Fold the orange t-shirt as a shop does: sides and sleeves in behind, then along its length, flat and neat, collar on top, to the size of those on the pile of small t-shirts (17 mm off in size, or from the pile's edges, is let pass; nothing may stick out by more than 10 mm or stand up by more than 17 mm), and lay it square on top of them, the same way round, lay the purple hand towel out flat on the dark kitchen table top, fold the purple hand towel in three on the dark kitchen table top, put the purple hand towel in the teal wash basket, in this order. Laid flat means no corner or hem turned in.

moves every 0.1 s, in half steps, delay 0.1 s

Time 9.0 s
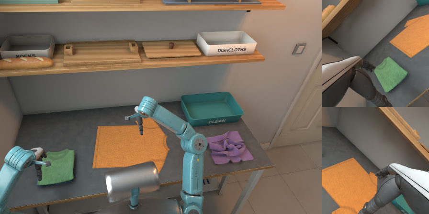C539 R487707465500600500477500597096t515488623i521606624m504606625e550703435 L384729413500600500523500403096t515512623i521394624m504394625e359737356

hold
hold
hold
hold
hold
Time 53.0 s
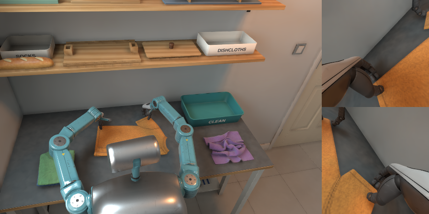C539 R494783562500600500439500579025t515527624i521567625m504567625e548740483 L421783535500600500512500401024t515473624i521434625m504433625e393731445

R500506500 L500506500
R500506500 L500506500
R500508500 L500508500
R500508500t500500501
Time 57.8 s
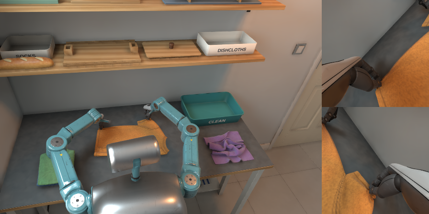C539 R496781558500600500445500583000t514541625i521549625m503547626e556738483 L422783532500600500512500401000t515459624i522449626m507450625e391730443

R502468478500516500500 L501488491
R503468473500518500500 L500488489
R502466470500518500500 L500488489500502500500
R502468465498520501500 L500488487t505466482
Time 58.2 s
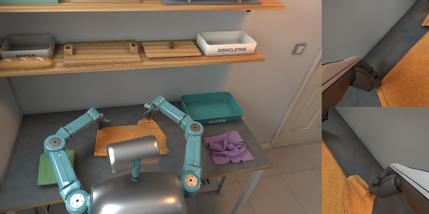C539 R497772552500600501457499590000t514541625i521549625m503547626e562732481 L422780530500600500511500401000t515458624i522448626m507450625e389729441

R503470461498520501500 L501488487
R503472456500522500500e519468489 L503488484500502500500
R504472454500522500500 L502490482
R505476449499522498500 L499490481
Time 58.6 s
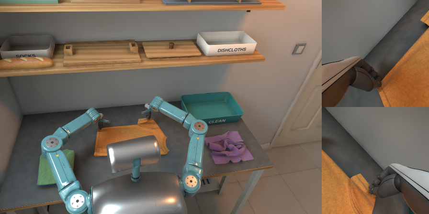C539 R497767544500600501470499595000t514542624i521549625m503547626e565728480 L422778527500600500510500400000t515458624i522448626m507450625e387727440

R504482447497522499500 L500492483
R502488465498514501500 L502496489
hold
L500502500
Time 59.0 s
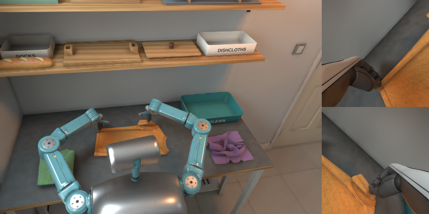C539 R498763535500600500482500598000t514542624i521549625m503547626e568723478 L422776524500600500510500400000t515458624i522448626m507450625e385726438

hold
L500500500500502500500
L500500500
hold
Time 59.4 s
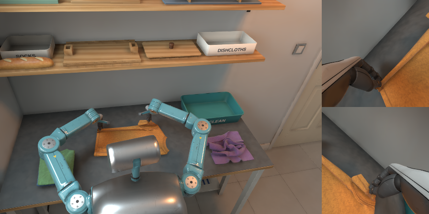C539 R498763535500600500482500598000t514542624i521549625m503547626e568723478 L422776524500600500509500400000t515458624i522448626m507450625e385726438

hold
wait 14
R501492474500512500500 L500496489
R502484448502522499500 L501490480
R504486437501524497500e508474488 L502490476500502500500
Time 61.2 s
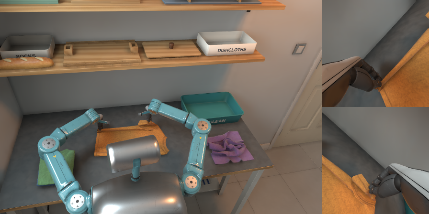C539 R498762532500600500488500599000t514542624i521549625m503547626e569722477 L423776522500600500509500400000t515458624i522448626m507450625e383726436

R506498440499524498500 L501496478
R505508443498524501500 L501502478500502500500
R503512445498524501500 L501504478
R504516447499522498500 L501506480
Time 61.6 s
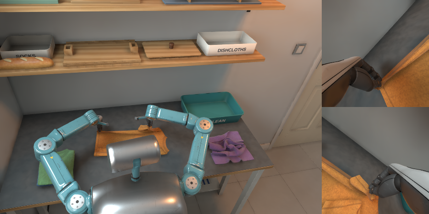C539 R500762519500600500505500600000t514542624i521549625m503547626e570719476 L423775518500600500507500400000t514458624i522450625m507450625e380725433

R503520450499522498500 L502508482500502500500
R502524454500522500500e490494502 L501508485
R501526457498522501500e488494502 L501508485e493496492
R503528463497520499500 L501510487
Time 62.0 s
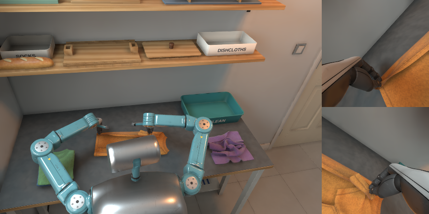C539 R500767508500600501522499598000t514542624i521549625m503548626e568718476 L423777514500600500506500400000t514458624i522450625m507450625e378725432

R503528467499520498500 L500508487500502500500
R502530470500518500500 L500512489
R501530474500516500500e482496502 L501512491
R501530480497516499500e483486500 L502510493
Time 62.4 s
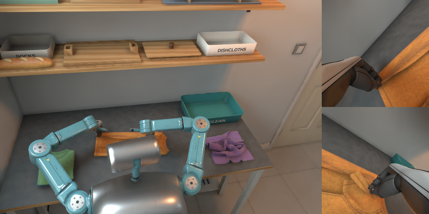C539 R501772502500600501534499594000t514542624i521549625m503548626e565719477 L423778512500600500506500400000t514458624i522450625m507450625e377726430

R500526483498516501500e481492501 L500508494
R501526487500514500500e482504504 L500510496500502500500
R502522489500512500500e487506505 L500508496
R502514493500508500500
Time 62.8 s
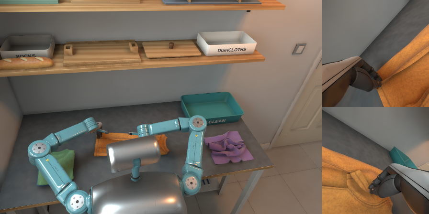C539 R501778498500600500544500590000t514543624i521549625m503548626e562717477 L424780510500600500505500400000t514458624i522450625m507450625e377726430

hold
hold
hold
hold
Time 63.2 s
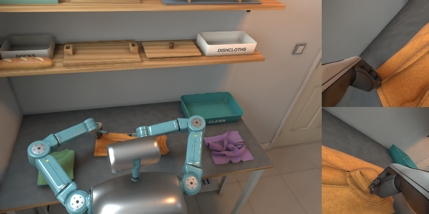C539 R501780497500600500547500588000t514543624i521549625m503548626e561718478 L423781510500600500505500400000t514458624i522450625m507450625e376727430

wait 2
L500500496
L501500491
L501500487
L503500486
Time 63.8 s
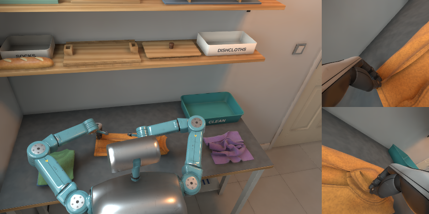C539 R501780497500600500547500588000t514543624i521549625m503548626e561718478 L424781508500600500505500400000t514458624i522450625m507450625e375727429

L501500487
L500500489
L500500494
L500500496
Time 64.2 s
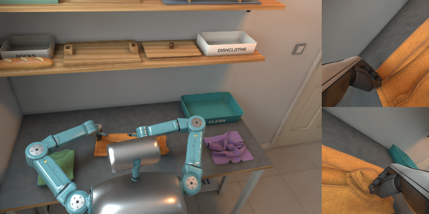C539 R501780497500600500547500588000t514543624i521549625m503548626e561718478 L424781506500600500505500400000t514458624i522450625m507450625e375727428

hold
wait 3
Rt505530485i498481490m502490493 Lt505470485i497519491m498509495
Rt503512494i499496497m501503498 Lt503488494i498504497m498499498
Rt502490500i500512501m500515500 Lt501509499i499488500m498487500
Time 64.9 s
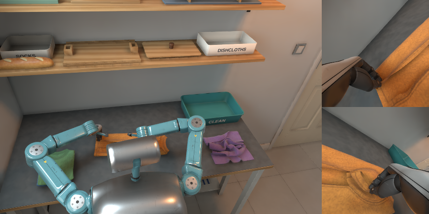C539 R501780497500600500547500588000t513543624i521550625m503549626e561718478 L424781506500600500505500400000t514459624i522450625m505450625e374727427

Rt501480501i501516501m500517500 Lt502517500i500483501m499484501
Rt503479501i500519500m501515499 Lt503519501i500481500m499484501
Rt501488500i500511499 Lt501511501i500490500m500492501
Rt500497500i500504500m501503500 Lt500503500m500497500
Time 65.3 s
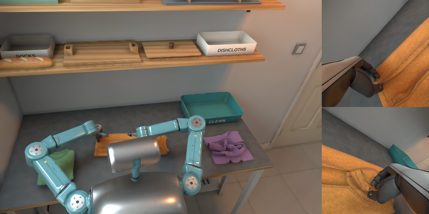C539 R501780497500600500547500588027t515525624i521568626m504567625e561718478 L424781506500600500505500400028t516475624i521432625m504432625e374727428

Li500501500
Rt500501500i500499500 Li500501500
L500498500
R498498501 L500496500
R498496501 L500496500
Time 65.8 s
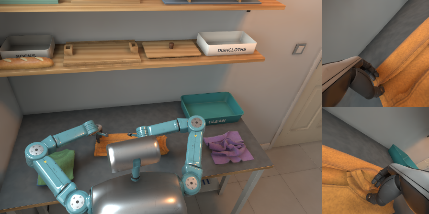C539 R501780497500600500547500588029t515524624i521569625m504569626e561718478 L424781506500600500505500400029t515476624i521431625m504431625e374727427

R500494500 L500494500
R500490500e500488496 L500490500
R500488500e500482494 L500488500
R500488500e498476490 L500488500
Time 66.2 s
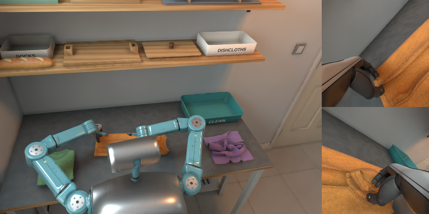C539 R501778497500600500547500588029t515525624i521569625m504569626e561716477 L424779506500600500505500400029t515476624i521431625m504431625e375726427

R500490500e499480492 L500490500
R500490500 L500492500
L500496500
hold
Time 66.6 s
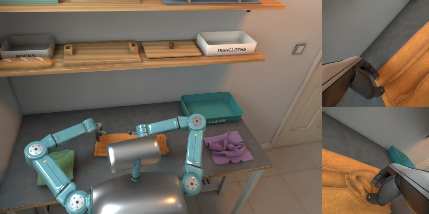C539 R501776497500600500547500588029t515525624i521569625m504569626e560713476 L424777505500600500505500400029t515476624i521431625m504431625e375725427

hold
hold
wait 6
R502488499500496500500 L501486497500504500500
R503478501500490500500 L505472496500508500500
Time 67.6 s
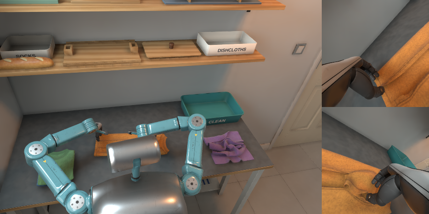C539 R501776497500600500547500588029t515525624i521569625m504569626e561713475 L424777505500600500504500400029t515476624i521431625m504431625e375724427

R503472501500488500500 L509464495500510500500
R503474501500488500500 L509466495500510500500
R503476503500486500500 L508474493500510500500
R503478503500486500500 L510482492500512500500
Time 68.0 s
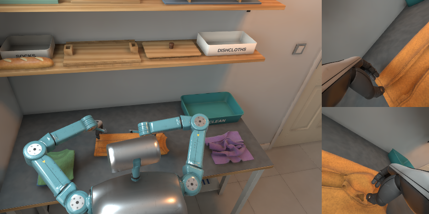C539 R502770497500600500539500592029t515525624i521569625m504569626e565711474 L426770504500600500497500400029t515476624i521431625m504431625e374722426

R506482504500484500500 L511488494500516500500
R506488504500482500500 L512492493500518500500
R508492504500478500500 L514494493500518500500
R508494505500476500500 L516494490500520500500
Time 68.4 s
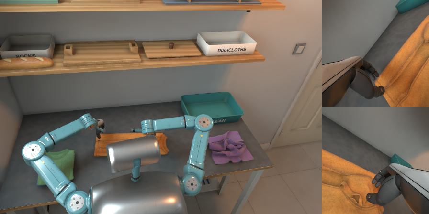C539 R503767498500600500527500596029t515525624i521569625m504569626e570711472 L428767503500600501485501401029t515476624i521431625m504431625e374722425

R512494508500474500500 L516496490500520500500
R512496508500474500500 L516496490498520501500
R514494510500472500500 L518496491500522500500
R517494511500472500500 L522494490500522500500e500498500
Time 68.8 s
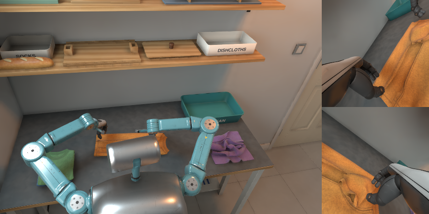C539 R505765500501600500508500600029t515525624i521569625m504569626e578714470 L432766501500600500470500404029t515476624i521431625m504431625e374723425

R517496511500472500500e542512482 L522496490500522500500e502498499
R517496513500470500500e540510481 L522496490500524500500e503498503
R517494513500470500500 L524494489499524498500e504500505
R520496514500472500500 L526496488499522498500e505502507
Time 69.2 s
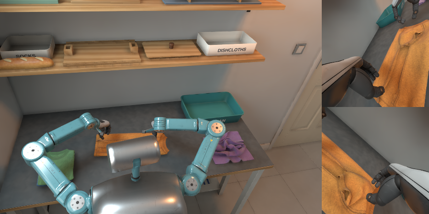C539 R509764502501600500488500599029t515525624i521569625m504569626e584716468 L436766499500600501456500410029t515476624i521431625m504431625e374723425

R521498516498470501500 L527498488500524500500e506508511
R520496514498470501500 L529496487500524500500e506508511
R520496514500470500500 L529496487500524500500e509504512
R520500514500470500500 L529498487500524500500
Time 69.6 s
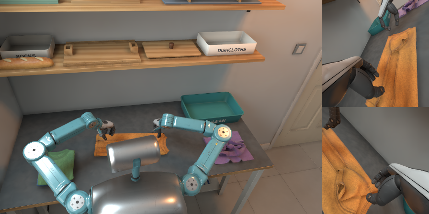C539 R513763506500600500464500593029t515525624i521569625m504569626e594721463 L443764496500600501439501420029t515476624i521431625m504431625e375724427

R518500515500470500500 L531498486500524500500
R517498513501470502500 L533498486498524501500
R515498512500470500500 L533498486498522501500
R513500512500470500500 L534498488500522500500
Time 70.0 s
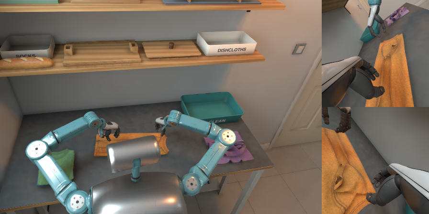C539 R517763508500600500446500584029t515525624i521569625m504569626e598724461 L448764493500600500428500431029t515476624i521431625m504431625e377725430

R512500510500468500500 L536498487499524498500
R512500508500466500500 L538498486499524498500
R510500509500464500500 L538498486500522500500
R510500509500462500500 L535498485500522500500
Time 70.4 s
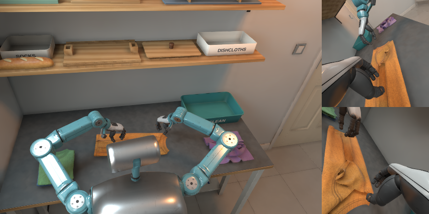C539 R520763511500600500426500567029t515525624i521569625m504569626e600728460 L457764490500600500416500446029t515476624i521431625m504431625e381726434

R510500509500464500500e499504503 L537500484500522500500e519500516
R509500507500464500500 L538500486500520500500e521496516
R507500508500466500500 L538498486500520500500
R507502508500466500500 L538500486500520500500
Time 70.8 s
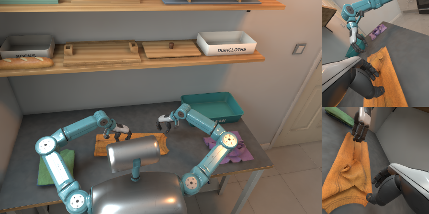C539 R522763513500600500410500544029t515525624i521569625m504569626e599729461 L465763487500600500408500460029t515476624i521431625m504431625e386726438

R507502506500466500500 L538500486500520500500
R507500506500468500500 L538500486500520500500
R507500506502470499500 L538500486500518500500
R505500507502470499500 L536500489499518498500
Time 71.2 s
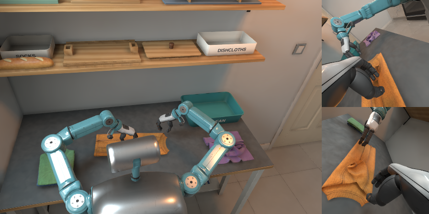C539 R523763514500600500402500522029t515525624i521569625m504569626e597731464 L473763484499600500403500474029t515476624i521431625m504431625e391727442

R505500507499472498500 L536500487499518498500
R504500505499474498500 L534500488500516500500
R506500504500474500500 L534500488500514500500e526492512
R503500503500476500500 L532500488500514500500e526494512
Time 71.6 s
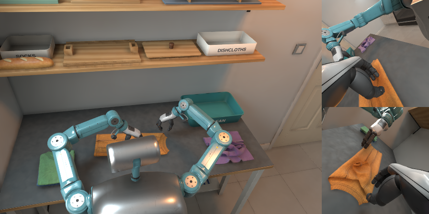C539 R524763515500600500400500501029t515525624i521569625m504569626e593732467 L481763482500600500401500487029t515476624i521431625m504431625e397727446

R501500502500486500500 L519500493500510500500
R500500500
hold
hold
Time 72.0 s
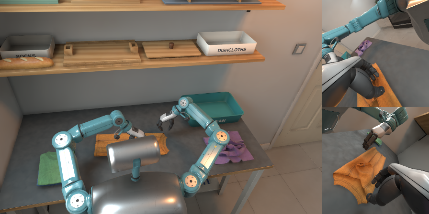C539 R524763516500600500400500492029t515525624i521569625m504569626e592732468 L484763480500600500400500493029t515476624i521431625m504431625e399727447

B500501500
B503509500
B508520500
L496500501 B511527500
B509523501
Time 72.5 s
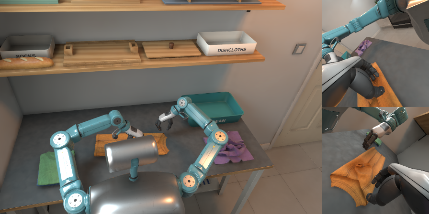C539 R521763516500600500400500492029t515525624i521569625m504569626e588732469 L481763481500600500400500493029t515476624i521431625m504431625e395727447

B504511500
hold
hold
hold
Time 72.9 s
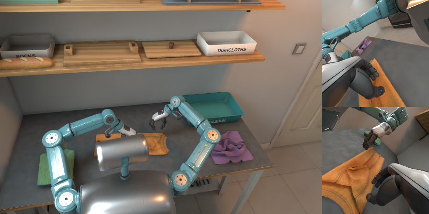C539 R514763517500600500400500492029t515525624i521569625m504569626e581732470 L474763482500600500400500492029t515476624i521431625m504431625e388727448

hold
hold
L504500500
R506500504 L520500501
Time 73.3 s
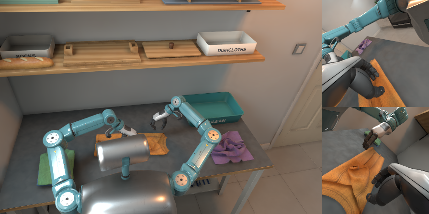C539 R514763517500600500400500492029t515525624i521569625m504569626e581732470 L474763482500600500400500492029t515476624i521431625m504431625e388727448

R514502508 L538500505
R519504510 L552502508
R519506512 L561502509
R522508513 L567504509e562494518
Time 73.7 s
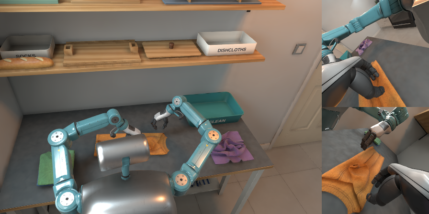C539 R516763518500600500400500492029t515525624i521569625m504569626e582733470 L481763483500600500400500493029t515476624i521431625m504431625e395727451

R522510513 L573504507e565492514
R519512512 L576506508e571494512
R514514510 L576508510
R511514507 L574512509
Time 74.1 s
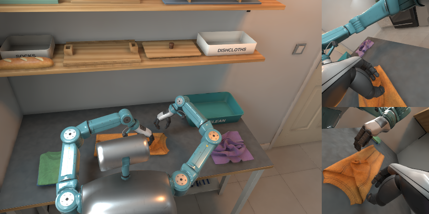C539 R520766521500600500400500492029t515525624i521569625m504569626e582734469 L496764485500600500400500493029t515476624i521431625m504431625e409726454

R508516504 L571514508
R503518501 L567512507
R500518500 L562514507502498499500
R500520500 L556520507
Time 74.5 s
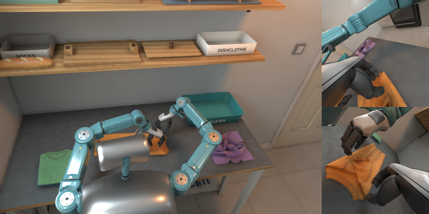C539 R522770522500600500400500492029t515525624i521569625m504569626e583736469 L513767487500600500400500492029t515476624i521431625m504431625e428728456

R500520500 L547526506e552510496
R500518500 L538530505
R500514500 L531528503
R498510501 L518518502
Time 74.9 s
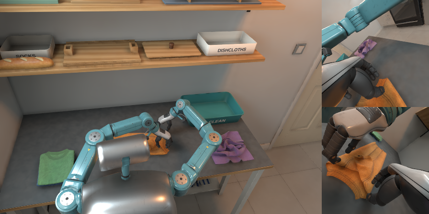C539 R522774522500600500400500492029t515525624i521569625m504569626e583737469 L523773488500600500400500492029t515476624i521431625m504431625e437731455

hold
hold
hold
R500506500t500497500i500503500m500503499 L500506500t500502500i500498500m500498500
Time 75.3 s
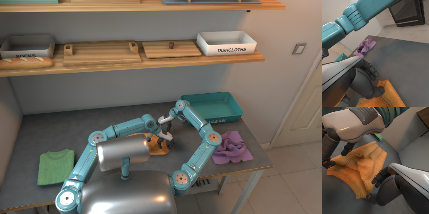C539 R522774522500600500400500492029t515525624i521569625m504569626e583738469 L524774489500600500400500492029t515476624i521431625m504431625e438732455

R498512501 L500514500
R498518501m500503500 L498520501
R496522500 L497522499
R496524500 L497522499
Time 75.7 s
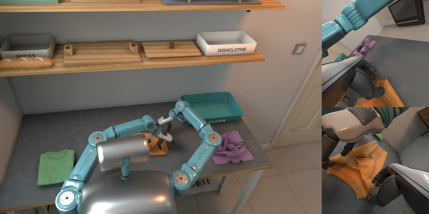C539 R522777522500600500400500492034t515522624i521571625m504572625e583738469 L524777489500600500400500492033t515477624i521429625m504429625e438733455

R496522501 L497522499
R499520503 L499520498
R498516501 L499516498
R498508501
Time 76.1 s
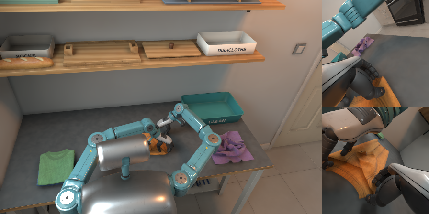C539 R521781523500600500400500492035t515522624i521572625m504572625e583740469 L524782488500600500400500492033t515478624i521429625m504429625e437736455

hold
hold
hold
R500504500 L500502500
R500506500 L500506500
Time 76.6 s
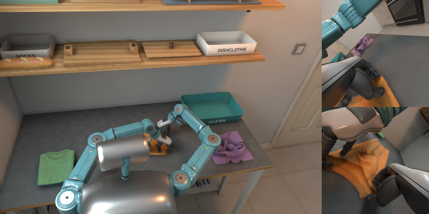C539 R521783523500600500400500492035t515522624i521572625m504572625e583741469 L524783488500600500400500492033t515477624i521429625m504429625e436736456

R500506500 L500508500
R500506500 L500506500
L500506500t500500501
Ri500501500
R502506499
L501508502
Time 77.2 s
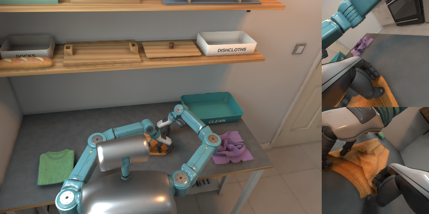C539 R521783523500600500400500492035t515522624i521571625m504572625e584741469 L524783488500600500400500492033t515477625i521429625m504429625e436737456

hold
R501508502 L500506500
Ri500502500
Ri500502501 Lt501501500
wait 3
R500508500t500504500i500496500m500496500 Lt501495500i500504500m500504500
R498508501i500495500 L496506501i500505500m500505500
